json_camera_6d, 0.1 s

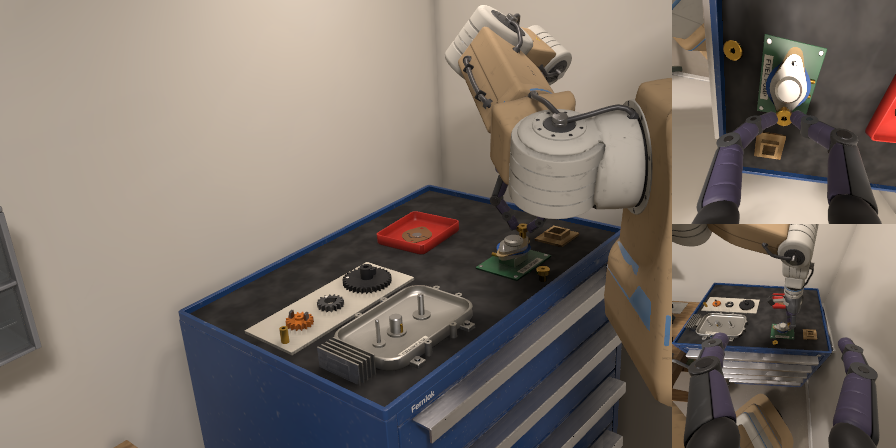R 466 -178 1096, -59 28 76, 67 -35 65, 126, tips 0 -74 146, 0 74 147. L 325 -1 1381, 10 92 39, -86 -12 50, 13, tips 0 15 145, 0 -15 146. Base. Camera 634, -10 -92 -39
{"right": {"position": [0.466, -0.178, 1.096], "rotation": [-0.449, -0.893, -0.012, 0.674, -0.347, 0.652], "gripper": 0.126, "thumb": [0.000, -0.074, 0.146], "index": [0.000, 0.074, 0.147]}, "left": {"position": [0.325, -0.001, 1.381], "rotation": [-0.504, 0.383, -0.774, -0.858, -0.120, 0.499], "gripper": 0.013, "thumb": [0.000, 0.015, 0.145], "index": [0.000, -0.015, 0.146]}, "base": [0.000, 0.000, 0.000]}

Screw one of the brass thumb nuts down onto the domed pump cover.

{"right": {"position": [0.466, -0.178, 1.096], "rotation": [-0.449, -0.893, -0.012, 0.674, -0.348, 0.652], "gripper": 0.126, "thumb": [0.000, -0.074, 0.146], "index": [0.000, 0.074, 0.147]}, "left": {"position": [0.325, -0.001, 1.381], "rotation": [-0.861, 0.274, -0.428, -0.498, -0.292, 0.816], "gripper": 0.000, "thumb": [0.000, -0.013, 0.129], "index": [0.000, 0.026, 0.118]}, "base": [0.000, 0.000, 0.000]}
